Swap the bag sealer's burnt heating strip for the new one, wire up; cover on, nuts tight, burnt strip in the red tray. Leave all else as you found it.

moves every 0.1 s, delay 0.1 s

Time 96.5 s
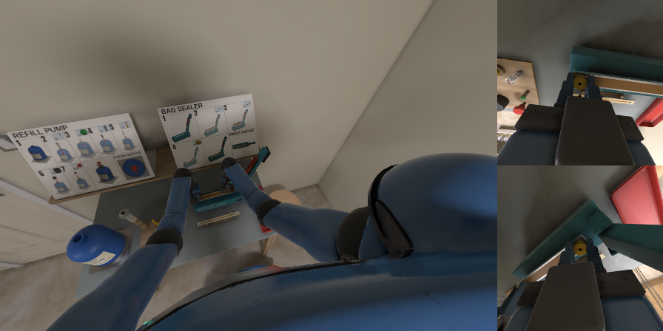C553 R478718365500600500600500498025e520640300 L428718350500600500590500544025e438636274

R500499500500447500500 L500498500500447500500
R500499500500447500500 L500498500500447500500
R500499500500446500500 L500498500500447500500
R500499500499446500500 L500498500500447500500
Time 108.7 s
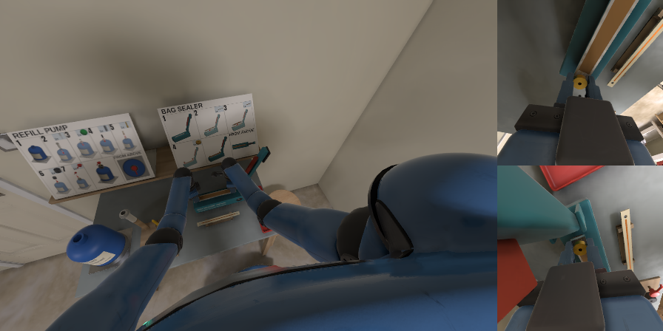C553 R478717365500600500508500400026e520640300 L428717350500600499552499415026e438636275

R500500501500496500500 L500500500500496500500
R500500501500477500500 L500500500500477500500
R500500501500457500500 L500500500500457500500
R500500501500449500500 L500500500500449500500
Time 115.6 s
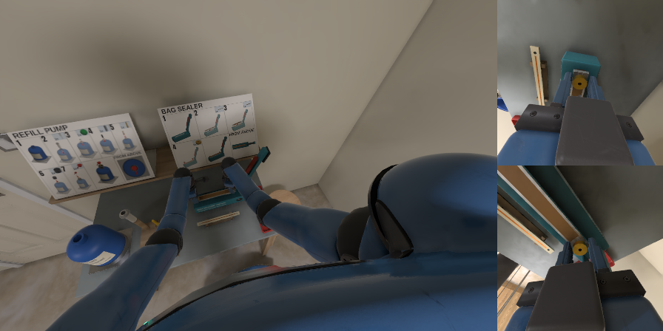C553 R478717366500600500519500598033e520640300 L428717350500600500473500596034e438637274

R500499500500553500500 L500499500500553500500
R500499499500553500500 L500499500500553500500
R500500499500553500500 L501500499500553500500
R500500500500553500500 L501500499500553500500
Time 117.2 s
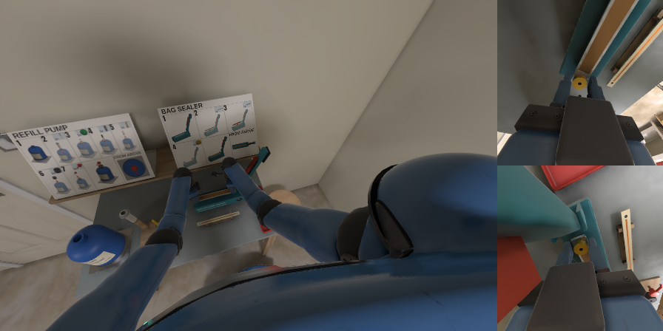C553 R478717366499600500508500400033e520640299 L428717350500600500553499415034e438636274

L500500500500500500500
hold
hold
hold
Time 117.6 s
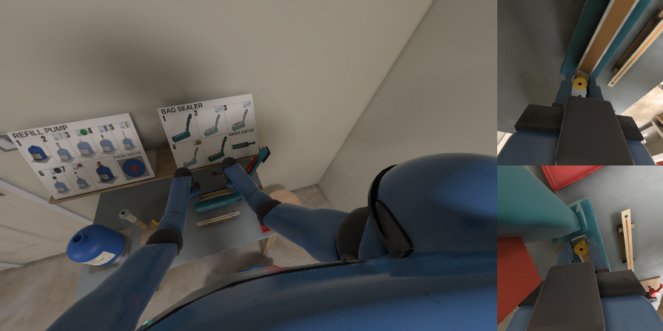C553 R478717365500600500508500400026e520640300 L428717350500600500552500415027e438636274

hold
R500500501501496500500 L500499500500496500500
R500500501501477500500 L500499500500477500500
R500500501501457500500 L500499500500457500500
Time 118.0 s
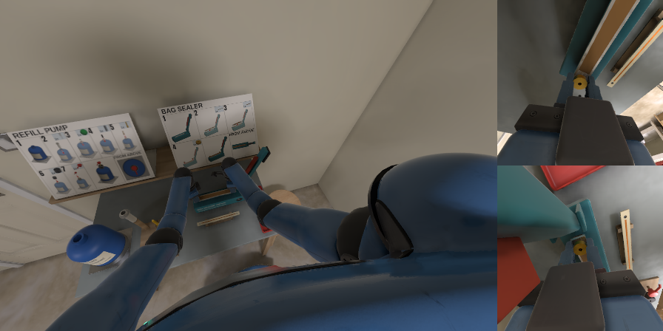C553 R478717365499600500515500401025e520640300 L428717350500600500559500419026e438636275

R500500501501448500500 L500499500500449500500
R500500501500447500500 L500499500500447500500
R500500500500447500500 L500499500500447500500
R500500500500446500500 L500499500500447500500
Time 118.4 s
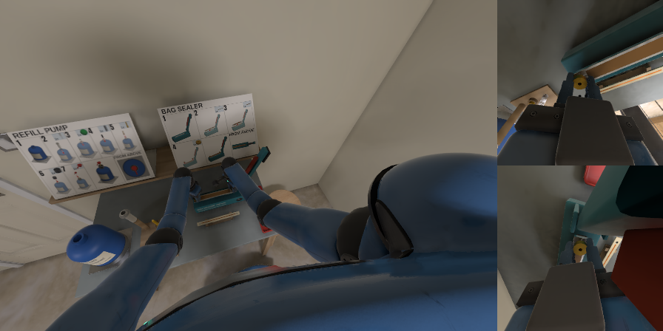C553 R478717365500600500573500432025e520640300 L428717351500600500596500474026e438636275

R500500500500446500500 L500499500500447500500
R500500500500447501500 L500499500500447500500
R500500500500447501500 L500499500500446500500
R500500500500447500500 L500499500500446500500
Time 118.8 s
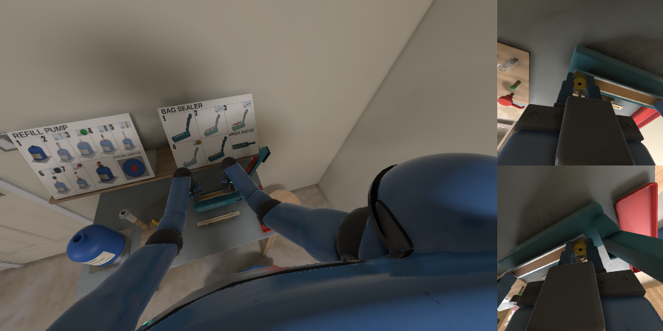C553 R478717365500600499600500508025e520640300 L428717350500600500585500552026e438636274

R500500500500447500500 L500499500500447500500
R500500500500447500500 L500499500500447500500
R500500500500446500500 L500499500500447500500
R500500500500450500514 L500499500500451500514
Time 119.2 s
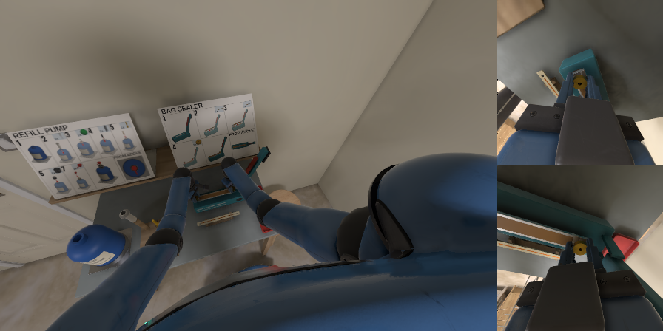C553 R478717365500600499562500578025e520640300 L428717350500600500519500598026e438637274

R500500500500470500508 L500499500500469500507
R500500500500490500500
hold
hold
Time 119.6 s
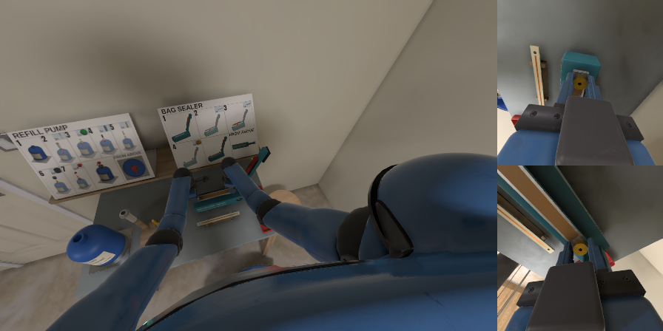C553 R478717365501600500519500598038e520640300 L428717350500600500472500596026e438637274

R500499500
R500499500500504500500 L500500500500504500500
R500499500500523500500 L501500500500523500500
R500500500500543500500 L501500499500543500500
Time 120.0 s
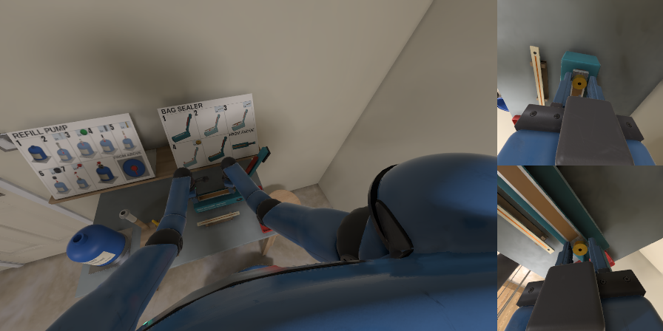C553 R478717365501600500521500598033e520640300 L428717351500600500475500597033e438637274

R500500500500551500500 L500500499500551500500
R500500500500553500500 L500500500500553500500
R500500500500553500500 L500499500500553500500
R500499500500553500500 L500499499500553500500
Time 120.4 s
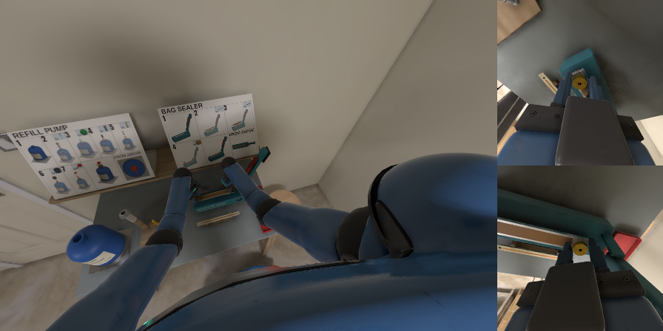C553 R478717366500600499587500550033e519640300 L428717351500600500554500584033e438637274

R500499500500553500500 L500500499500553500500
R501500499500553500500 L500500500500553500500
R501500499501553500500 L500500500500553500500
R500500500501553500500 L500500500500553500500
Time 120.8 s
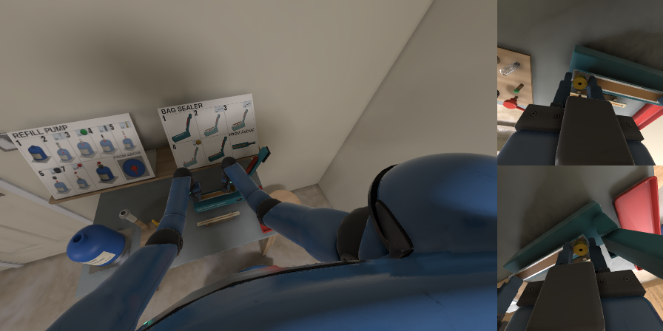C553 R478717365500600499598500481033e520640300 L428717350501600500596500528033e438637274

R500500500500553500500 L500499500500553500500
R500499500500553500500 L500499500500553500500
R500499500500553500500 L500500500500553500500
R500500499500550500500 L500500500500550500500
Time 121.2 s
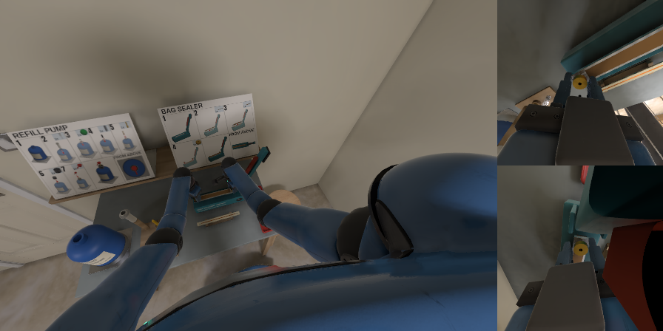C553 R478717366500600500544500410033e520640300 L428717350500600499580499440033e438636275

R500500500500531500500 L500499500500531500500
hold
hold
R500500499501500500483 L500500499500500500483
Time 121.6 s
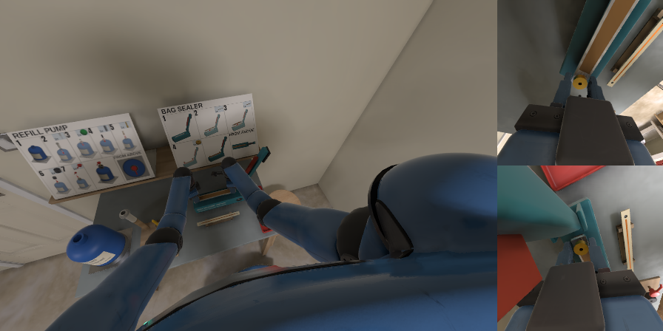C553 R478717366500600500508500400033e520640300 L428717350500600499552499415033e438636275

hold
hold
R500499500
hold
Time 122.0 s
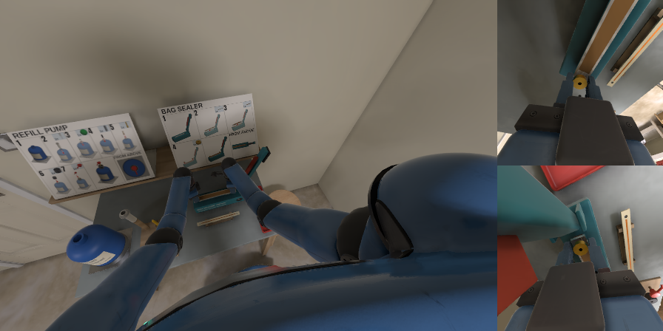C553 R478717365500600501508501400027e520640299 L428717350500600499552499415026e438636275

hold
R500499501500496500500 L500500500500496500500
R500499501500477500500 L500500500500477500500
R500499501500457500500 L500500500500457500500
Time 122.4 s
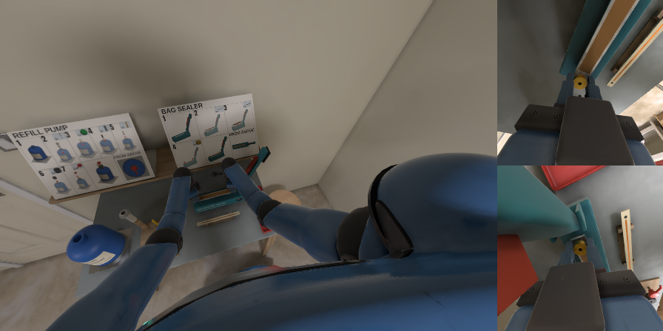C553 R478717365500600501515501401026e520640299 L428717350500600499558499419026e438636275

R500499501500448500500 L500500500500449500500
R500499501500447500500 L500500500500447500500
R500499501500447500500 L500500500500447500500
R500499500500447500500 L500500500500447500500
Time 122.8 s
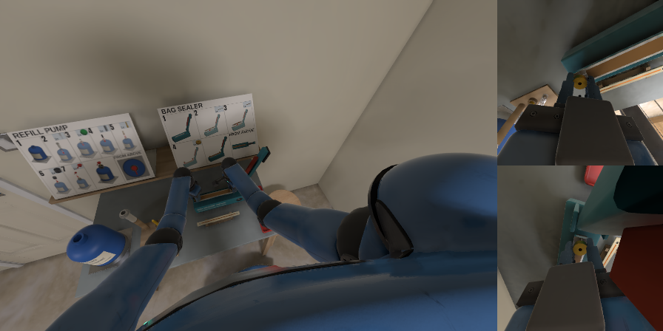C553 R478717365500600500574501432026e520640299 L428717350501600500596499474026e438636275

R500499500500446500500 L500500500500446500500
R500499500499446500500 L500500500500447500500
R500499501500447500500 L500500500500447500500
R500499501500447500500 L500500500500446500500
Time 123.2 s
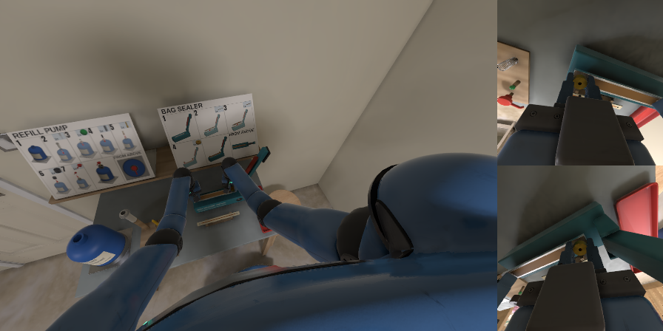C553 R478717365499600500600501508026e520640300 L428717350501600500585499552026e438637274

R500499501500447500500 L500500500500447500500
R500499501500447500500 L500500500500447500500
R500499501500447500500 L500500500500447500500
R500499501500450500514 L500500500500450500515
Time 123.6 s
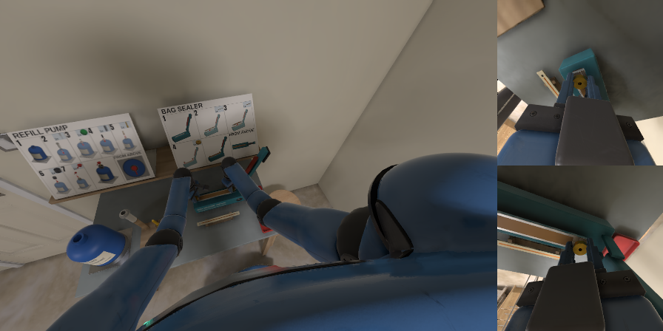C553 R478717365500600499562501578026e520640300 L428717351500600501520499598026e438637274

R500499501500469500507 L500500500500469500508
hold
R500500500500499500500
hold
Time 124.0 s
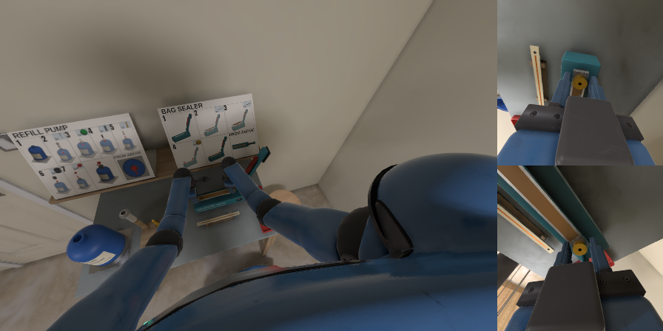C553 R478717366500600499519500598040e520640300 L428717350500600501472499596034e438637274

L500499500500500500500
hold
hold
hold
R500499500500523500500 L500500500500523500500
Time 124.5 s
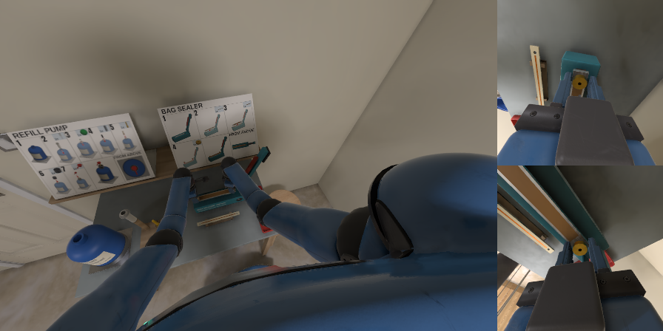C553 R478717366500600499519500598033e520640300 L428717350500600501472499596034e438637274

R500499500500545500500 L500500500500546500500
R500500500500552500500 L500499500500552500500
R500500499500553500500 L500499500500553500500
R500499500500553500500 L500500499500553500500
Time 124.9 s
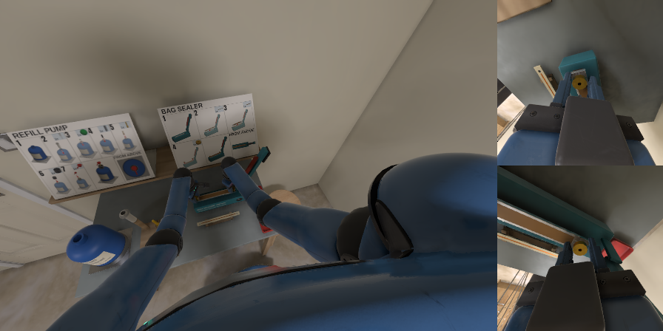C553 R478717365500600499567500574033e520640300 L428717350500600501526499596034e438637274

R500500500500553500500 L500500499500553500500
R500500500500553500500 L500500500500553500500
R500500500500553500500 L500499500500553500500
R500499500500554500500 L500499500500553500500
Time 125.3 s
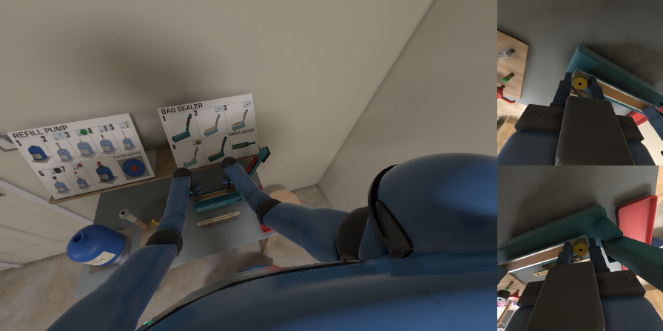C553 R478717366500600499600500502033e520640300 L428717350501600500588499547034e438637274

R500499500500554500500 L500500499500553501500
R500500499500553500500 L500500499500553501500
R501500499500553500500 L501500499500554500500
R501500500500553500500 L500499500500554500500
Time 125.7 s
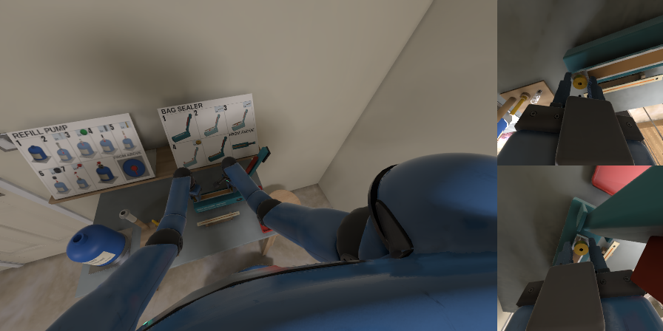C553 R478717365499600500561500421033e520640300 L428717350500600500591500458034e438637274

R500500500500549500500 L500500500500549500500
R500500500500530500500 L500500500500530500500
R500499500501510500500 L500500500500510500500
hold
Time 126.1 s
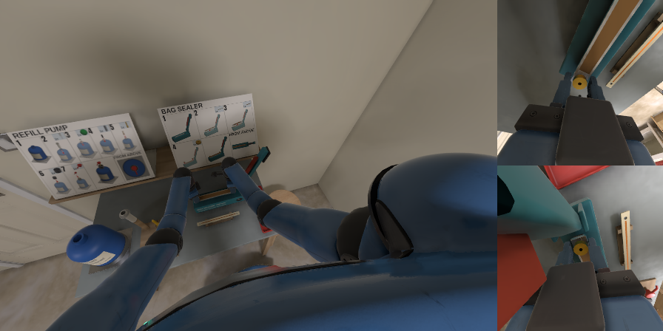C553 R478717366499600500509500400033e520640300 L428717350500600500553500415034e438637274

R500500499500500500483 L500499500500500500483
hold
hold
hold
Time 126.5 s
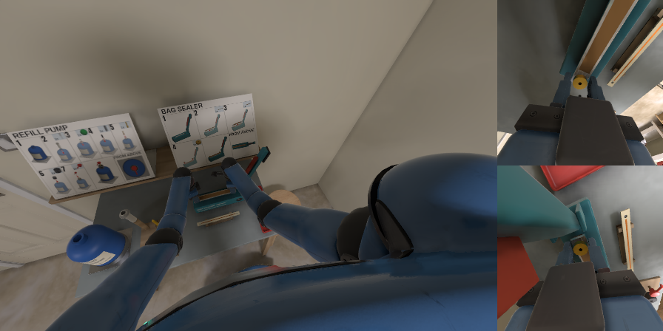C553 R478717365500600501508501400033e520640299 L428717350500600500552500415034e438636274

hold
L500500500
R500499501500496500500 L500500500500496500500
R500499501500477500500 L500500500500477500500
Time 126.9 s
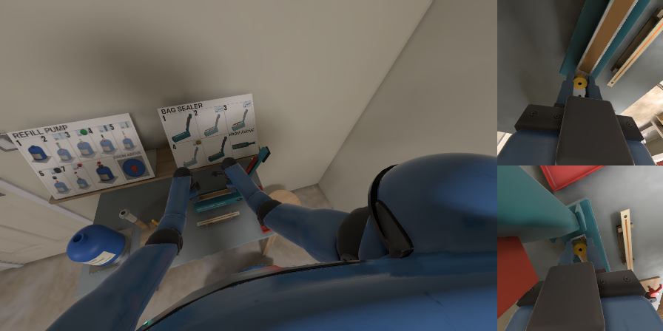C553 R478717365500600500510500401025e520640299 L428717350500600500554499416026e438636274

R500499501500457500500 L500500500500457500500
R500499501500449500500 L500500500500449500500
R500499500500447500500 L500500500500447500500
R500499500500446500500 L500500500500447500500
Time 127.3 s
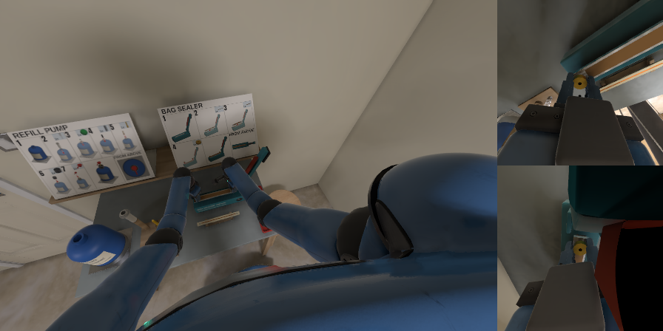C553 R478717365499600500566500425025e520640300 L428717350500600500593500464026e438636274

R500499500500447500500 L500500500500447500500
R500499500500447500500 L500500500500447500500
R500499500500447500500 L500500500500446500500
R500499500500447500500 L500500500500446500500
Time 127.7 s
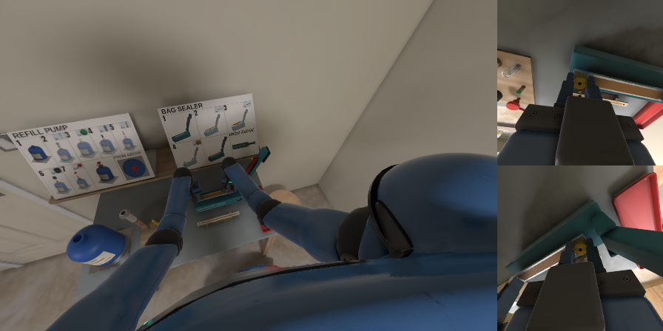C553 R478717365500600500600500498025e520640300 L428717350500600500590500543026e438637274

R500499500500447500500 L500500500500447500500
R500499500500447500500 L500500500500447500500
R500499500500447500500 L500500500500447500500
R500499500500446500500 L500500500500447500500
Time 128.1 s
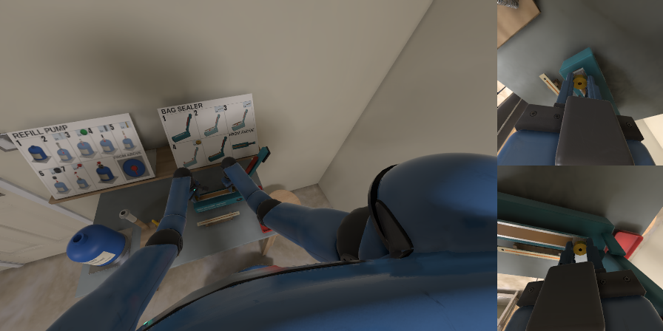C553 R478717365500600499562500578025e520640300 L428717350500600500520500598026e438637274

R500499500500450500515 L500500500500451500514
R500499500500470500508 L500500500500469500507
R500499500500490500500
hold
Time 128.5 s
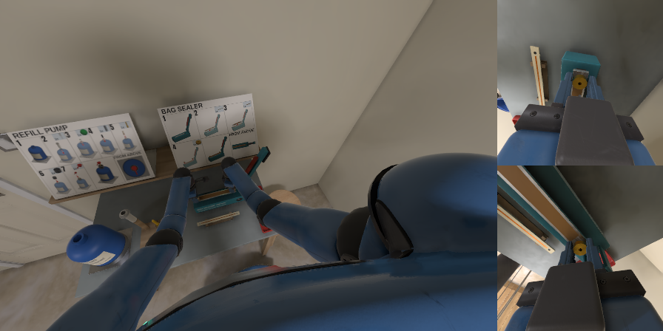C553 R478717365500600500520500598025e520640300 L428717350500600500472500596038e438637274

hold
hold
R501500500500504500500 L500499500500504500500
R500500500500523500500 L500499500500523500500
